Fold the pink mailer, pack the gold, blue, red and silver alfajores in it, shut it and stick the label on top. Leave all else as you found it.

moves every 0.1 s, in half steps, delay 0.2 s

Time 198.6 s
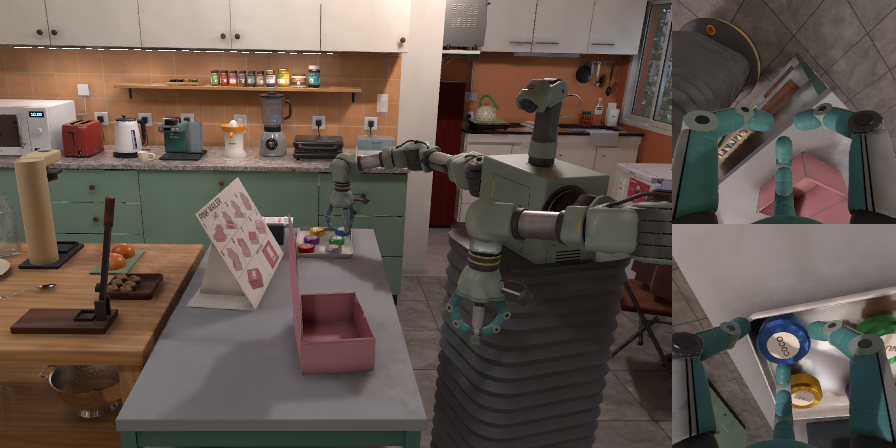C519 R509669744501600503434503425062t500454646i531518647m470517647e574595722 L571639490500600500474500403023t500520633i517490633m483490633e625568447

R500490498m517491493
R499470496t500517497i484492494m518491493
R500466498t500512498i484493494m518492493
R504472499i483493493m518492493
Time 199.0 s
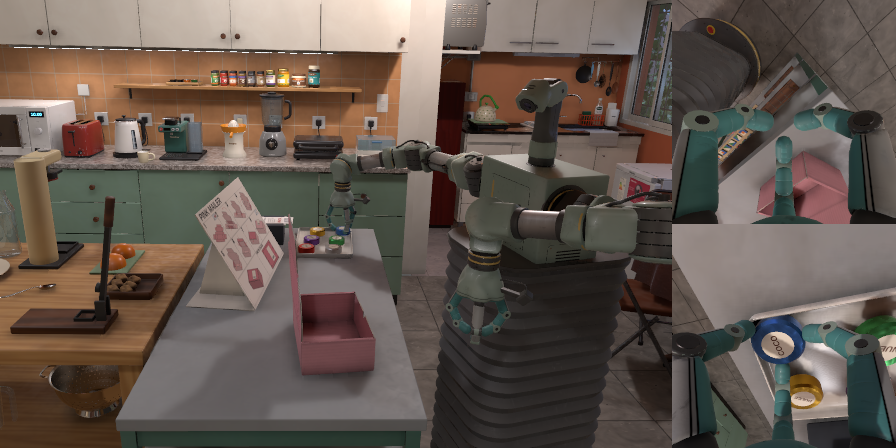C519 R509669744501600503434503425051t500460645i526513645m473514645e574595722 L572639491500600500474500403023t500520633i517490633m483490633e625568447

Rt500509499i485492495m515493495
Rt500508499m509495498
hold
hold
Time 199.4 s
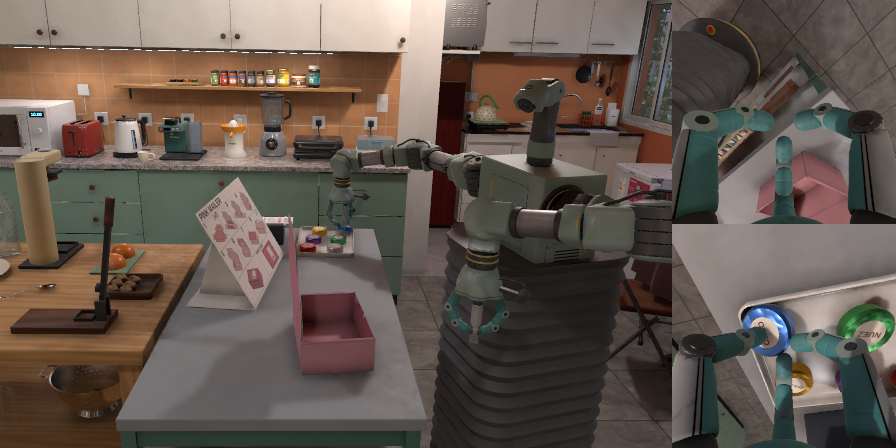C519 R509666744500600500434500425023t500472643i513509640m487507640e575594723 L571639491500600500474500403023t500520633i517490633m483490633e625568447

hold
R502498500
hold
hold
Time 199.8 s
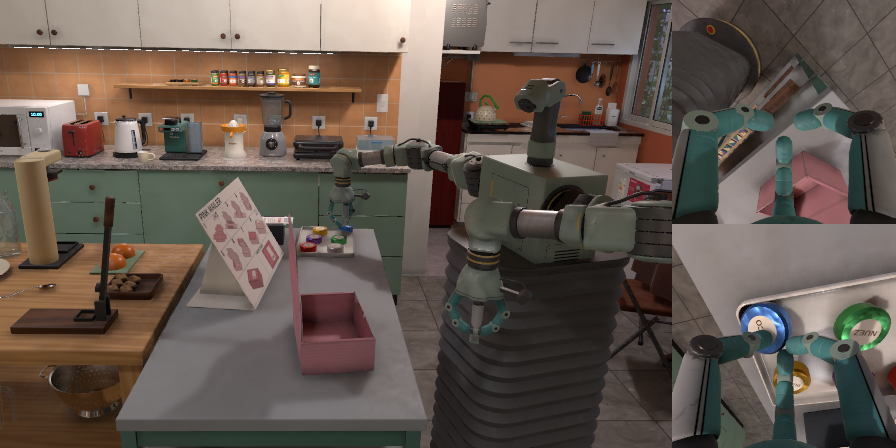C519 R509665744500600500434500425012t500478642i509506640m493506640e576594723 L571639491500600500474500403023t500520633i517490633m483490633e625568446

Ri498498499
hold
hold
R506498501
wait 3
R504492501t500499500i499498499m501498499
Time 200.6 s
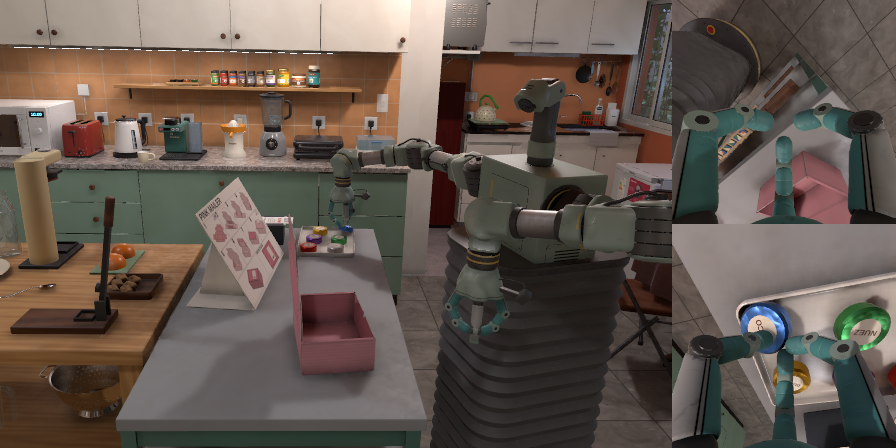C519 R509665744500600500434500425011t500479642i508506640m493506640e576594723 L571639491500600500474500403023t500520633i517490633m483490633e625568447

R504486501t500491502i509504503m491504503
R504480501t500477505i526514507m473514507
R504478501t500470504i537520506m462521506
R502476498t500476502i531518503m468518503
R502476498m481511500
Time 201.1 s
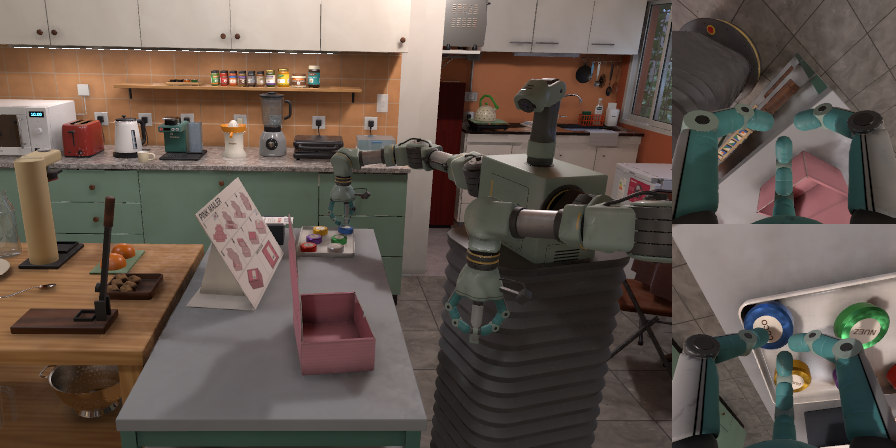C519 R509664744500600500434500425028t500470644i516509643m485509643e576594723 L571639491500600500474500403023t500520633i517490633m483490633e625568447

R502478498
R502478498t500499500
R502478498i501500500
R502478498
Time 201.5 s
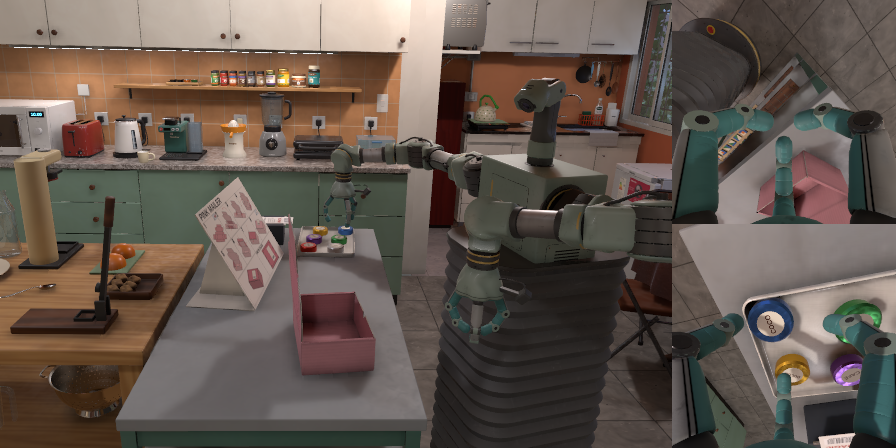C519 R509661744500600500434500425090t500446646i546527646m455527646e577593723 L571639491500600500474500403023t500520633i517490633m483490633e625568447

R502478498
R502478498
R502478498
R502478498
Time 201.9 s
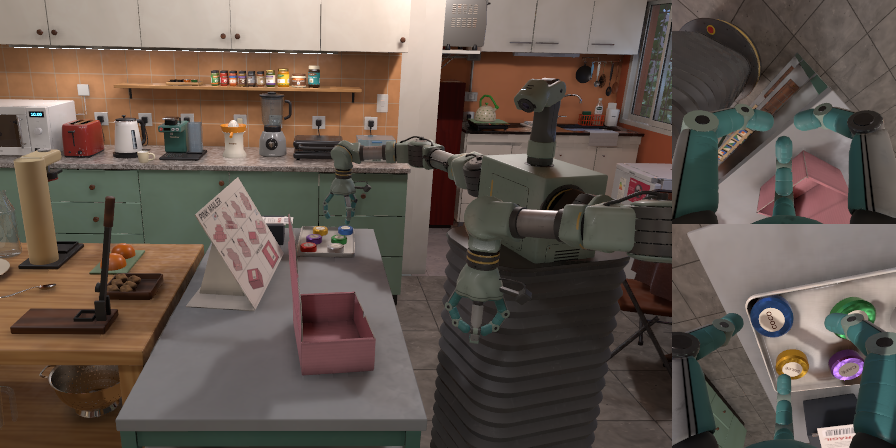C519 R509658744500600500434500425092t500446646i547527646m454527646e577593723 L571639491500600500474500403023t500520633i517490633m483490633e625568447

R502478498
R502478498
R504478499
R502480498
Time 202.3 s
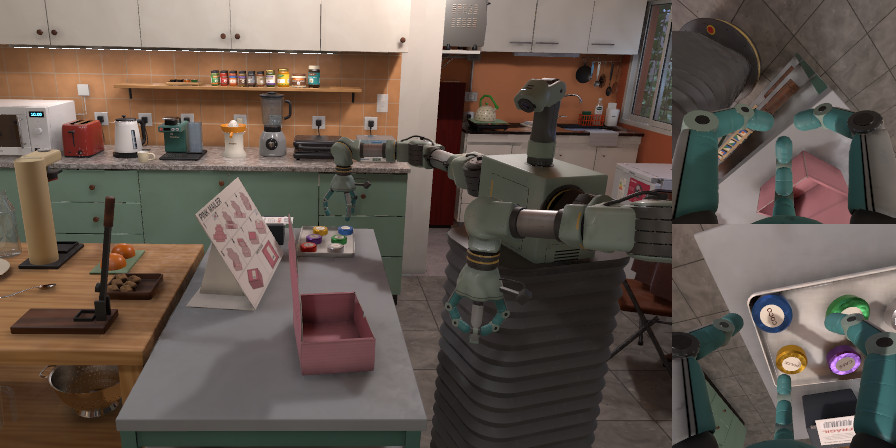C519 R509655744500600500434500425092t500446646i547527646m454527646e577592724 L571639491500600500474500403023t500520633i517490633m483490633e625568447

R502484498
hold
hold
hold
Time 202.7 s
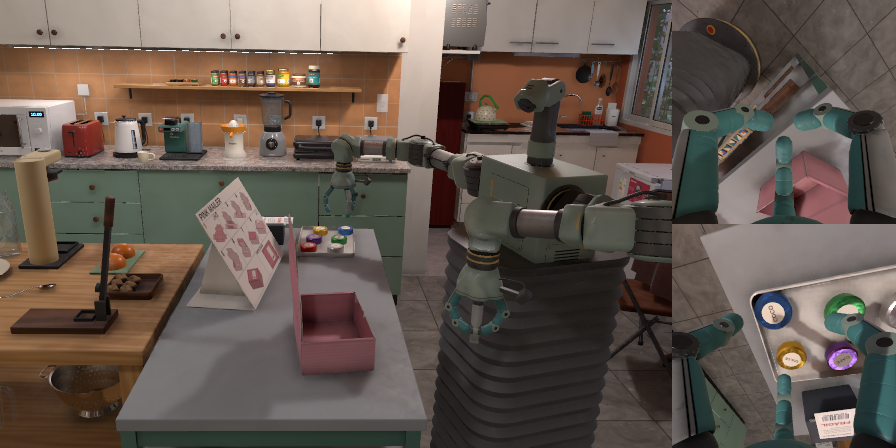C519 R509652744500600500434500425092t500446646i547527646m454527646e577592724 L571639491500600500474500403023t500520633i517490633m483490633e625568447

R518496512
R529496525
R531496525
hold
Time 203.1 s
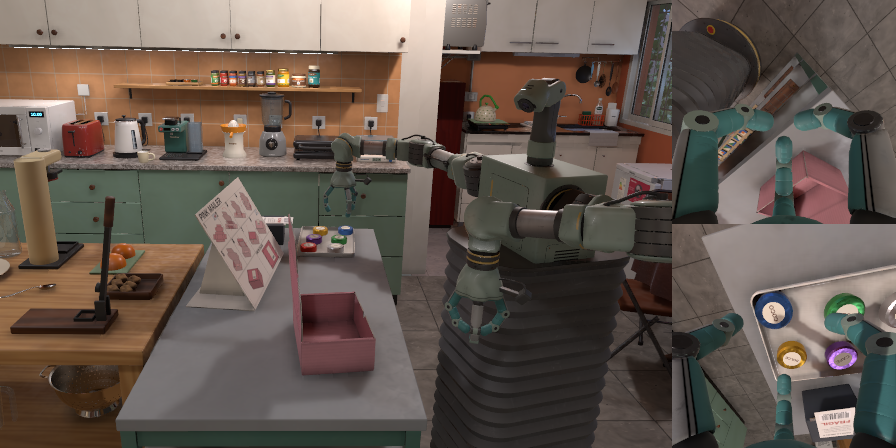C519 R510651745500600500434500425092t500446646i547527646m454527646e577592724 L571639491500600500474500403023t500520633i517490633m483490633e625568447

hold
hold
hold
R502532498t500505500i495497500m505497500
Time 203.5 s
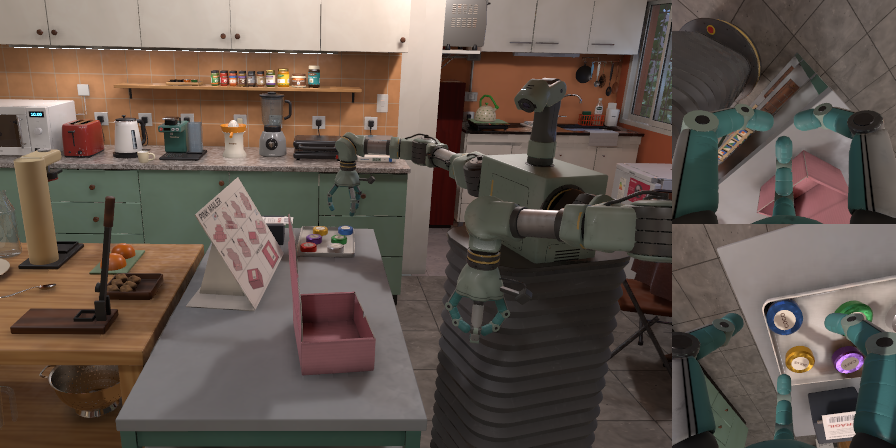C519 R513651748500600500434500425092t500446646i547527646m454527646e580591725 L571639491500600500474500403023t500520633i517490633m483490633e625568447

R502564500
R504588501502500498500t500505500
R502588500t500505500i495498500m504497500
R502574498t500505500i495498500m504497500
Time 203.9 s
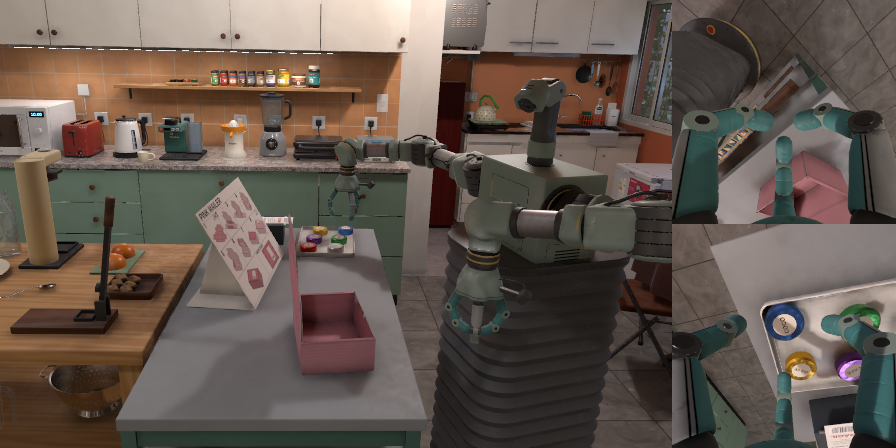C519 R513658748500600500434500425083t500450646i543525646m457525646e580592724 L571639491500600500474500403023t500520633i517490633m483490633e625568447

R502558498t500505500i495498500m504497500
R504534499500500502500t500505500i496497500m504498500
R504514499t500505500i496497500m504498500
Rt500499500i496497500m504498500
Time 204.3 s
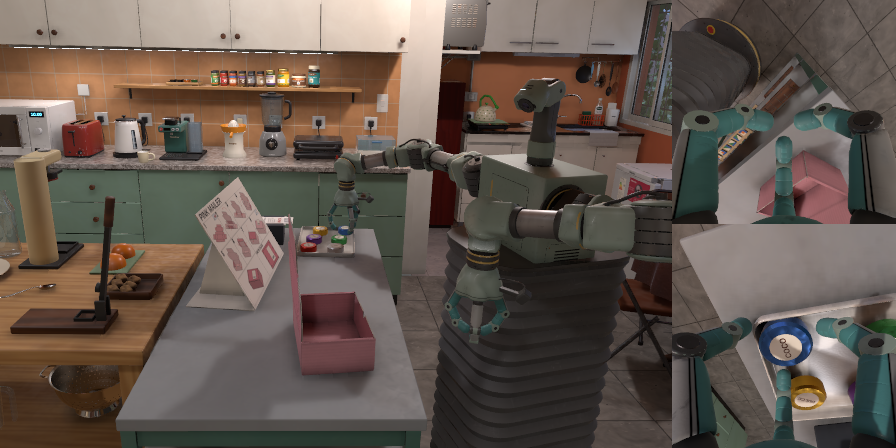C519 R513670748501600501434501425074t500455646i539523646m461522646e577594724 L571639491500600500474500403023t500520633i517490633m483490633e625568447

Rt500499500i496498500m504498500
Ri496498500m504498500
Ri496498500m504498500
Ri500500501m504498500
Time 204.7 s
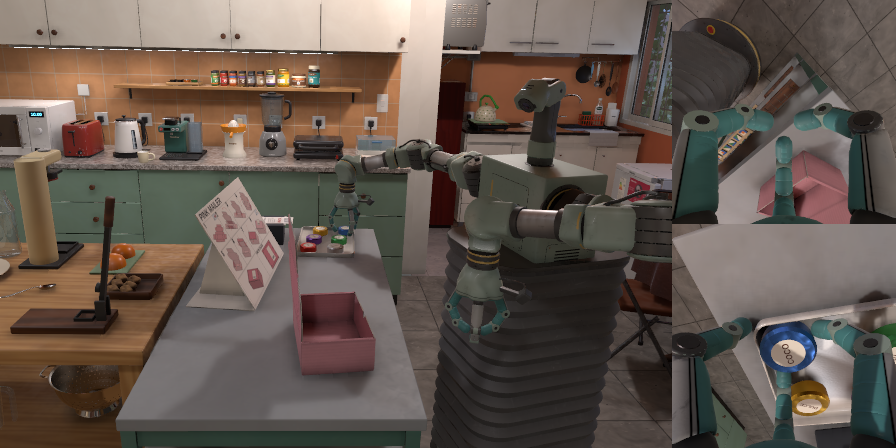C519 R513672748500600501434501425067t500455647i534520646m466520646e577594724 L571639491500600500474500403023t500520633i517490633m483490633e625568447

Ri501500500m504498500
Rt500502500i498499500m501499500
Rt500507499i490495497m507496498
Rt500513498i483491495m513493496
R502492498t500517496i478488492m518490493
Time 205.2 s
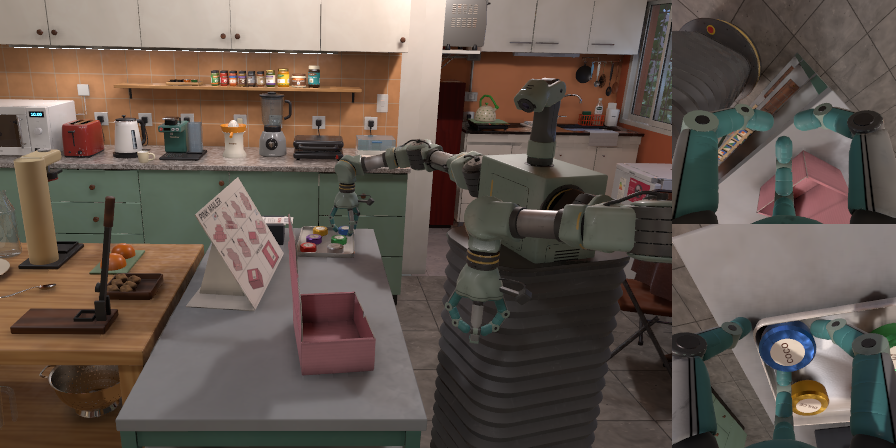C519 R513672748500600501434501425064t500454647i534519647m469518647e577594724 L571639491500600500474500403023t500520633i517490633m483490633e625568447

R503472497
R501450496
R502450498i478489492
Rm515492495
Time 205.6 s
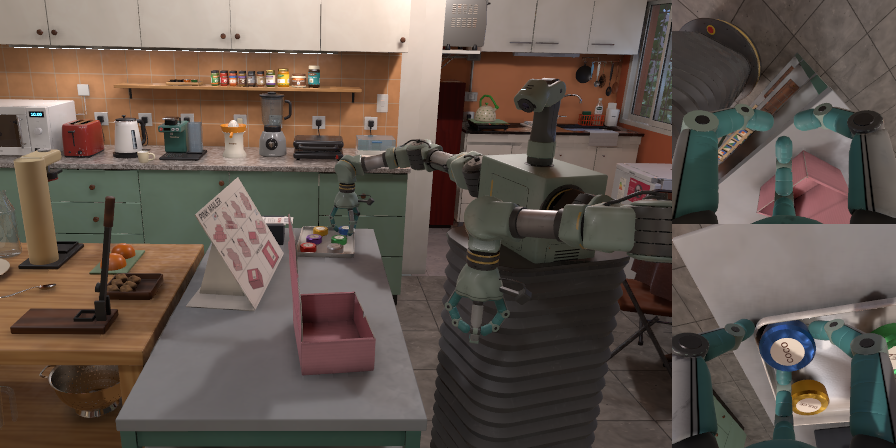C519 R513671748500600501434501425058t500458646i532517646m472516645e577594724 L571639491500600500474500403023t500520633i517490633m483490633e625568447

Ri479490493
Rt500513497
hold
hold
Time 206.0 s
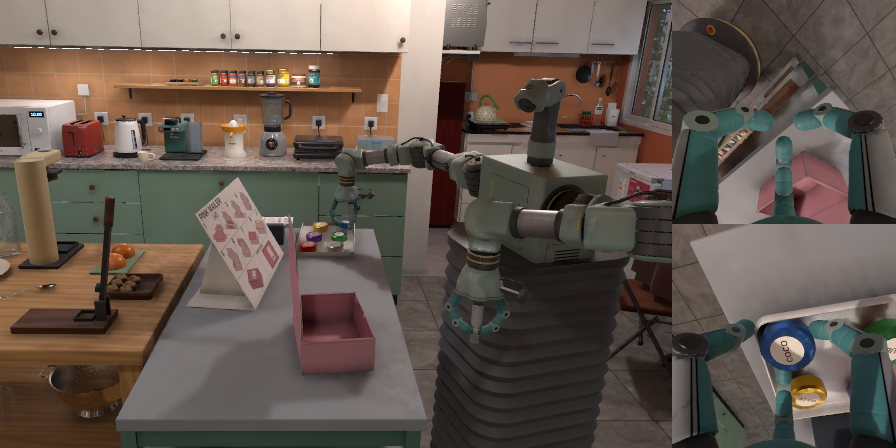C519 R513666748500600501435500424058t500459646i533518646m472516645e578593724 L571639491500600500474500403023t500520633i517490633m483490633e625568446

Rm515493494
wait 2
Rm515493495
hold
Rt500511498i480491494m513494496
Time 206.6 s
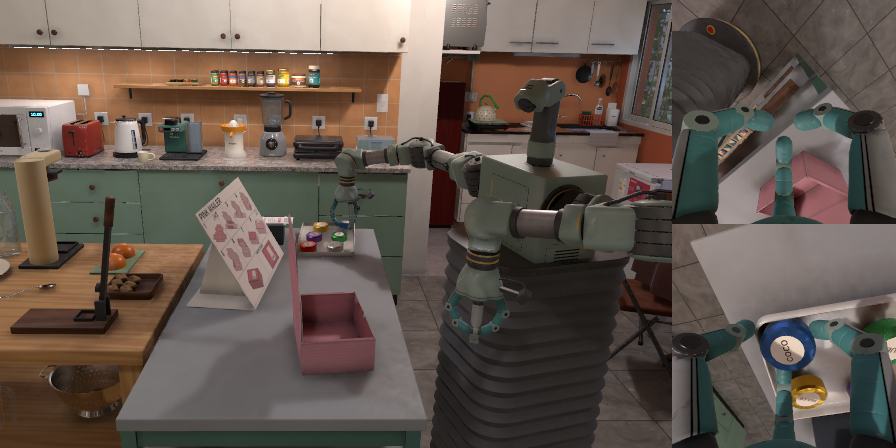C519 R513666748500600501434500424057t500459646i533518646m473516645e578593724 L571639491500600500474500403023t500520633i517490633m483490633e625568446

R502486498t500505499i491496498m506497498
R502476498t500499500i501500500m499500500
R502466498t500498500i501501500m498501500
R502464498t500493501i507504501m494504501
R502464498t500488500i512507500m485508501
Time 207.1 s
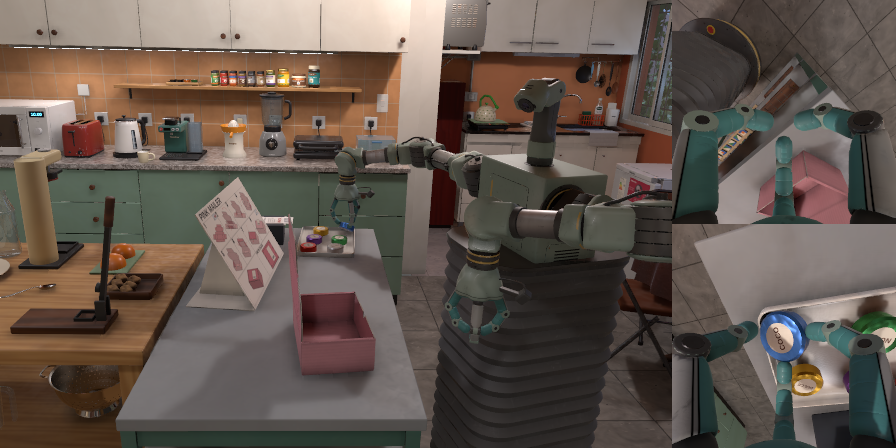C519 R513664748500600501434501425052t500462645i530516646m475515645e579593724 L571639491500600500474500403023t500520633i517490633m483490633e625568446

R500464498t500487500i513508500m482510501
R503464497t500492500
R503464497i506504500
R503462497
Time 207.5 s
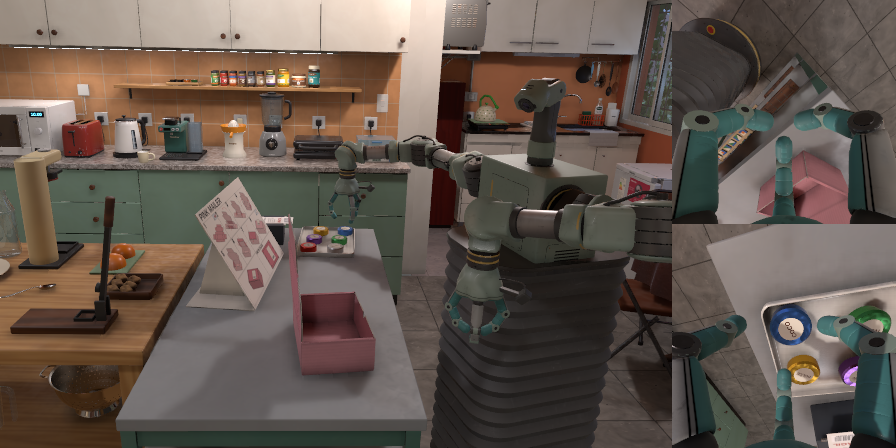C519 R513658748500600501434501425083t500448646i543524647m459524647e579592724 L571639491500600500474500403023t500520633i517490633m483490633e625568447

R502462498
R502470498
hold
hold
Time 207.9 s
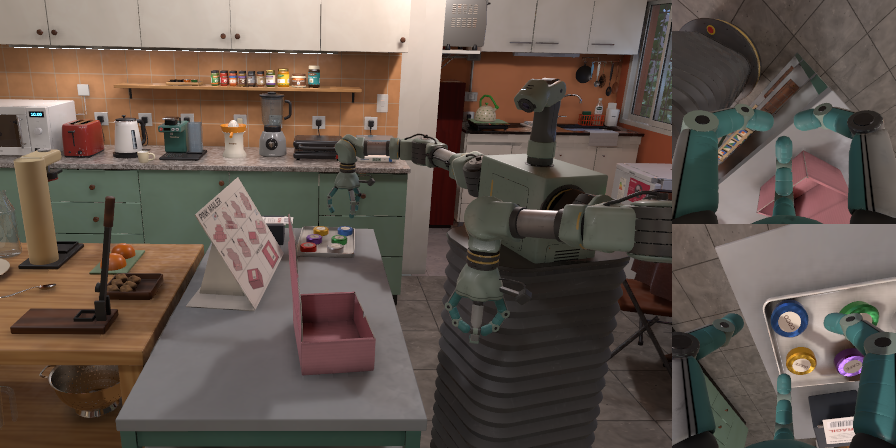C519 R513652748500600501434501425091t500446646i546526647m454527646e580591725 L571639491500600500474500403023t500520633i517490633m483490633e625568447

hold
R500530492t500502500i498500500m502499500
R499564487t500506500i496498500m504497500
R499588485
R500588492t500505500i496498500m504497500
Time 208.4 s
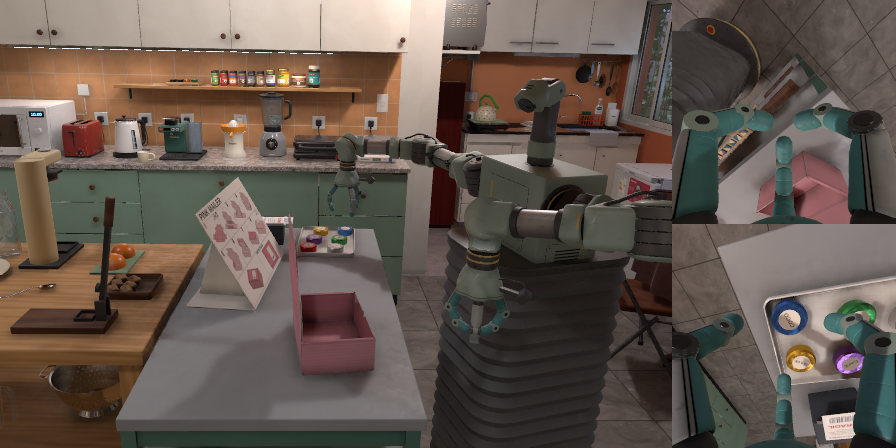C519 R513652748500600501434501425091t500447646i546526647m454527646e580591724 L571639491500600500474500403023t500520633i517490633m483490633e625568447

R501574496t500505500i496498500m504498500
R504558499t500505500i496498500m504498500
R504534499t500505500i496497500m504498500
Rt500504501i496497500m504498500
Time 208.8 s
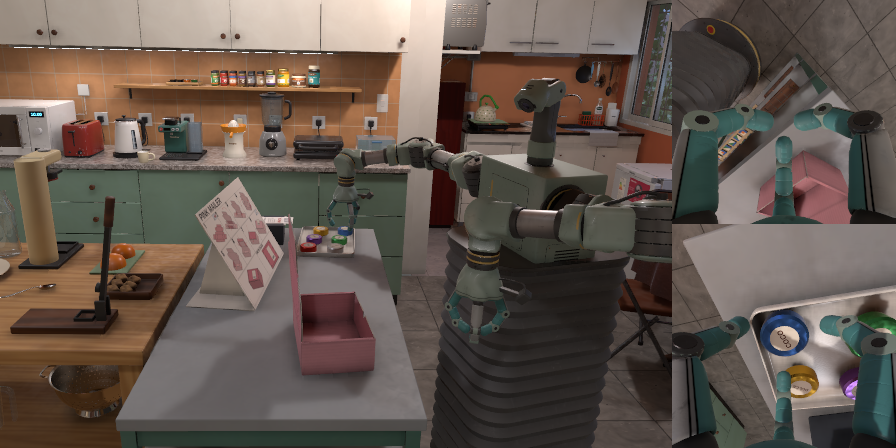C519 R512667746500600501434501425079t500453646i542524647m459524646e578593724 L571639491500600500474500403023t500520633i517490633m483490633e625568447

Rt500504501i496497500m504498500
Ri496498500m504498500
Ri495498500m504498500
Rt500504501i495498500m504497500
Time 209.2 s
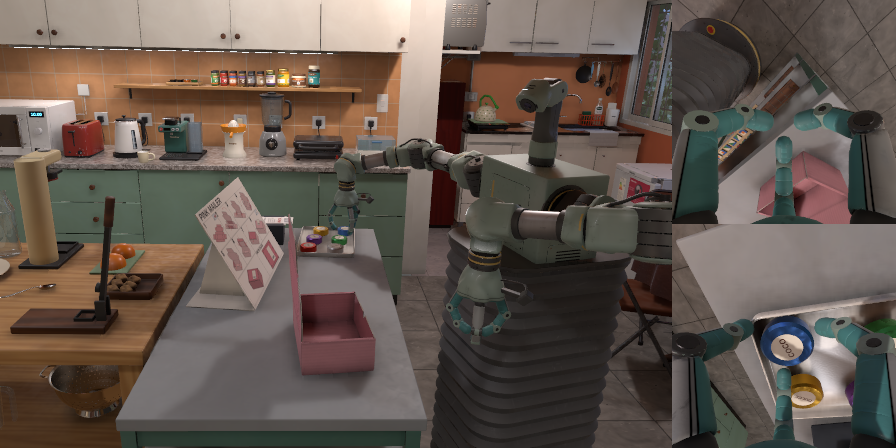C519 R513669747501600503434503425070t500458646i537521647m463521647e577594724 L572639491500600500474500403023t500520633i517490633m483490633e625568447

R499514494493500503500i495497500m504497500
Ri495497500m504497500
Rt500499501i499499500m504498500
Rt500503500i496498499m504498499
